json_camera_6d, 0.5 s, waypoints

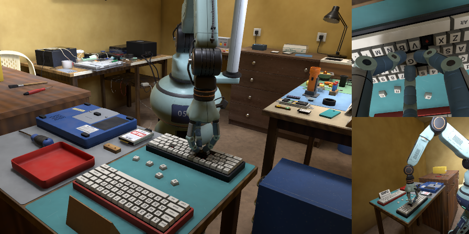R 74 87 870, -3 93 36, 19 36 -91, 13, tips 0 -15 146, 12 7 147, -13 7 146. Base. Camera 1257, 3 -94 -35
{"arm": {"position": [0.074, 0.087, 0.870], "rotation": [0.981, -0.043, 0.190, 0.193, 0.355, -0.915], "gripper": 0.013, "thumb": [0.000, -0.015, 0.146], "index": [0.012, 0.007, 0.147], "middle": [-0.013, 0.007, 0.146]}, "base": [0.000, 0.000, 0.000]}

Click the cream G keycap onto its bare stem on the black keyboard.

{"arm": {"position": [0.074, 0.090, 0.871], "rotation": [0.981, -0.042, 0.190, 0.192, 0.355, -0.915], "gripper": 0.020, "thumb": [0.000, -0.018, 0.147], "index": [0.016, 0.008, 0.147], "middle": [-0.016, 0.008, 0.147]}, "base": [0.000, 0.000, 0.000]}
